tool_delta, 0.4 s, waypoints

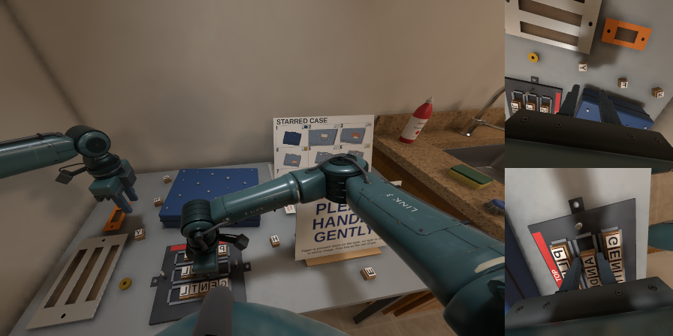R -106 504 210, 0 100 0, 15 0 -99, 30. L -358 406 342, 1 100 0, -16 0 99, 35. Base. Camera 549, 0 62 78, 100 0 0

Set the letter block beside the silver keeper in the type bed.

R634537464500500500512 L515479579500500474507 B500500500
